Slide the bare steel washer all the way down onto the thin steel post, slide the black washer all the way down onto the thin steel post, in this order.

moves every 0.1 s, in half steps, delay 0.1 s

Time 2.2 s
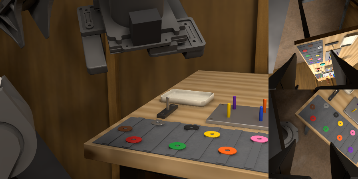C514 R501518370499582557599492513075 L447518440556581482546487588075

hold
R502502505498494495500
R503508515498484487500
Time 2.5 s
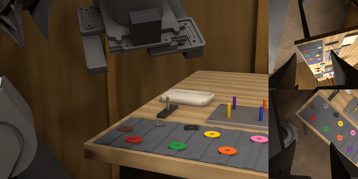C514 R501518370499582557599492513075 L447518440556581482546487588075

R507514529494470477500
R510520541492456469500
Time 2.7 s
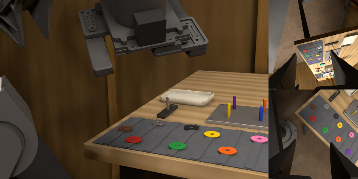C514 R501519372499583556597488520075 L447518440556581482546487588075

R512524549491448461500
R513526552490448459500
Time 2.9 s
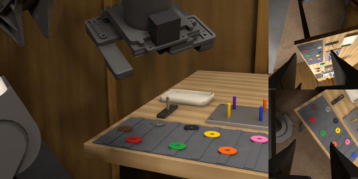C514 R502521376499585553591478536075 L447518440556581482546487588075

R513526552490448459500
R511526551490446459500
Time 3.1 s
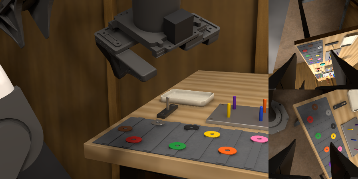C514 R503524381502586551579467552075 L447518440556581482546487588075

R511528551490446459500
R512526549490446459500
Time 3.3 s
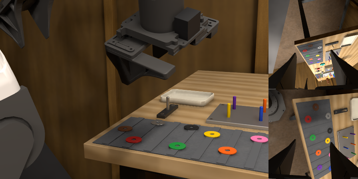C514 R504526386505587548562460567075 L447518440556581482546487588075

R515524549490446459500
R516524551490446459500
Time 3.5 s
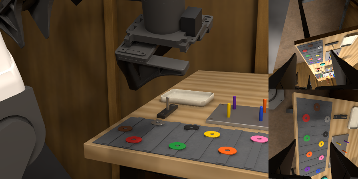C514 R505529391508588546543455578075 L447518440556581482546487588075

R517524554490446459500
R516524556490446459500
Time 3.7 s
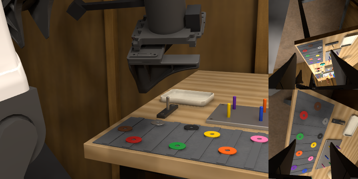C514 R507532396512588545521453586075 L447518440556581482546487588075

R514526555491446461500
R514528555491446461467
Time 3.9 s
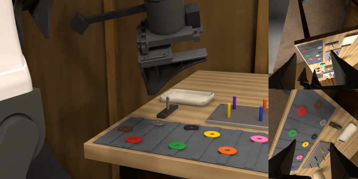C514 R508534401516588545499455589075 L447518440556581482546487588075

R515530553490446459500
R516530551490446459500
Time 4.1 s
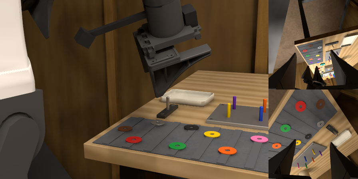C514 R509537406519587545476460588075 L447518440556581482546487588075

R515532549490446459500
R512538547490446459500
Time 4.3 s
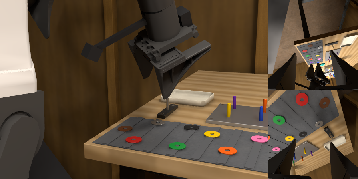C514 R511540411523586546455468583075 L447518440556581482546487588075

R510542541490446459500
R508544536491448461500
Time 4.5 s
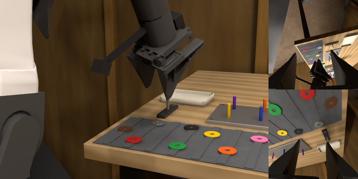C514 R512544415526584547436478574047 L447518440556581482546487588075

R507544531493456467500
R502548522494468477500
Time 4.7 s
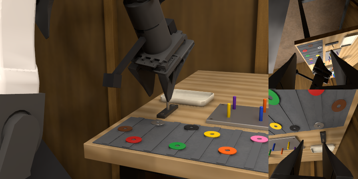C514 R513548419529582550422489562042 L447518440556581482546487588075

R501544514495484488500
R503538511
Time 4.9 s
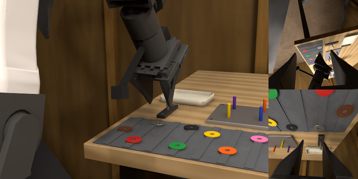C514 R513552421529580552416495555042 L447518440556581482546487588075

R503528511
R503522511
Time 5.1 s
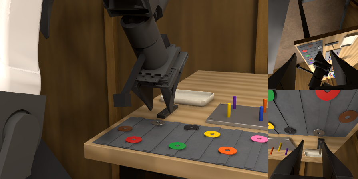C514 R513555422529581551416496554042 L447518440556581482546487588075

R503512511501498498500
hold
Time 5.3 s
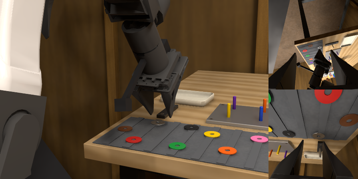C514 R513557422529581551416496554042 L447518440556581482546487588075

hold
R502500505
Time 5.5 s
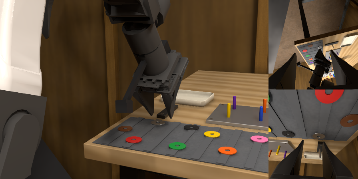C514 R514558423529581551416497554042 L447518440556581482546487588075

hold
R497500505
R491502509504500497500
R490504511505500498500
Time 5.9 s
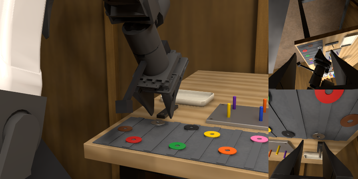C514 R513557423529581551416497554042 L447518440556581482546487588075

R492506507
R496504503503502499500
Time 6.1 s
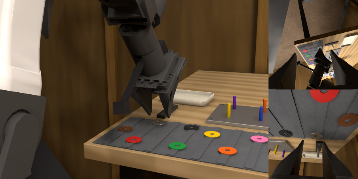C514 R512558424530580553416496553042 L447518440556581482546487588075

hold
hold
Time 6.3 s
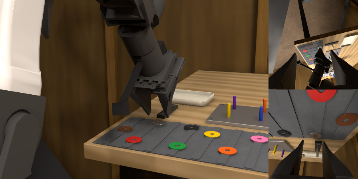C514 R512558424530579553416496554042 L447518440556581482546487588075

hold
R499508506
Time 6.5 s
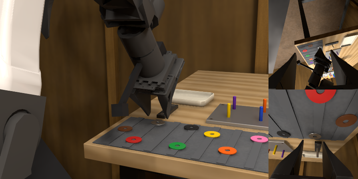C514 R512558424530579553416496554042 L447518440556581482546487588075

R500514509
R500520509
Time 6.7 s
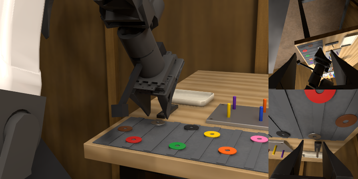C514 R512559425530579553416496554042 L447518440556581482546487588075

R503518508
R503514506
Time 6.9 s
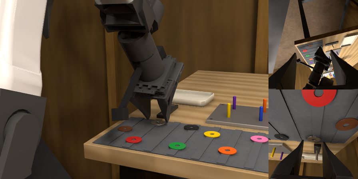C514 R512561425530579553416496554042 L447518440556581482546487588075

R502512505503500499492
R496510503
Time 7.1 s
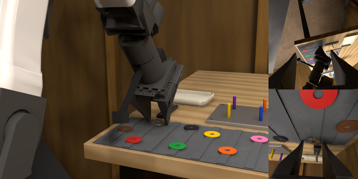C514 R513562426530579553416496554041 L447518440556581482546487588075

R495512497
R498512495498502499497
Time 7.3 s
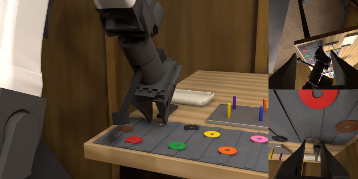C514 R512562426530578555416495554034 L447518440556581482546487588075

hold
R498512495497500501494
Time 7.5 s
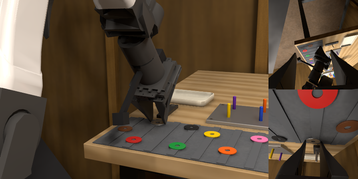C514 R512562426531578555416496554031 L447518440556581482546487588075

hold
R496512495497500501494
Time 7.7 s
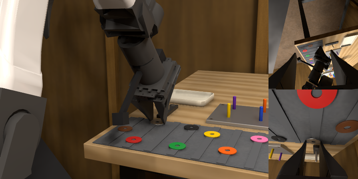C514 R512562426530578555416495554028 L447518440556581482546487588075

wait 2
R499494497
R500472500
R503438506498500499500
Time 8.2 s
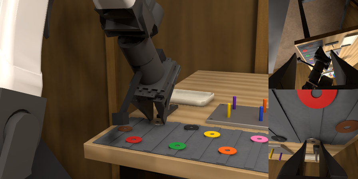C514 R512562426530578554416495554028 L447518440556581482546487588075

R509412521500500496500
R521412550
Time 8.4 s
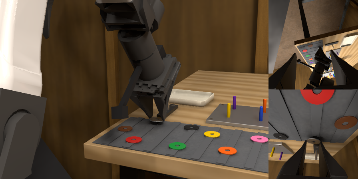C514 R512558426530580552416496554028 L447518440556581482546487588075

R525434572503500495500
R528468576
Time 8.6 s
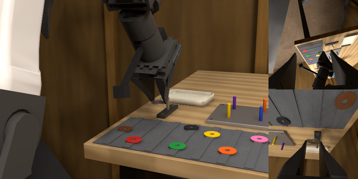C514 R514549430531579553416497554028 L447518440556581482546487588075

R526498566
R520522549496500498500
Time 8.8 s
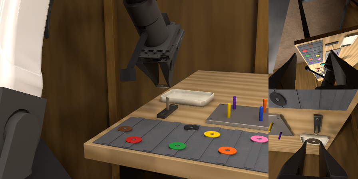C514 R517544438532577554416497554028 L447518440556581482546487588075

R510532537496500498500
R507532517
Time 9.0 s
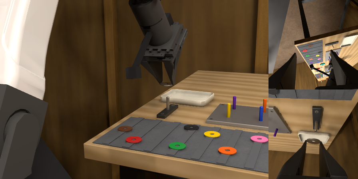C514 R519546443533578554416498554028 L447518440556581483546487588075

R504524509
R502512505
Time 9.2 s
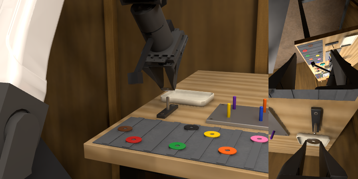C514 R519549445533578553416499554028 L447518440556581482546487588075

R501506503
hold
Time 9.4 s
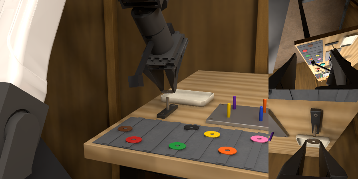C514 R520550446533578553416498554028 L447518440556581482546487588075

hold
R498514499
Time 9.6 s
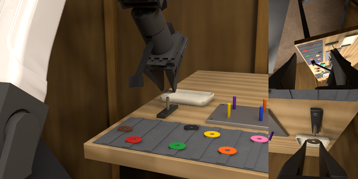C514 R520550446533578554416498554028 L447518440556581482546487588075

R498518499
R497520496
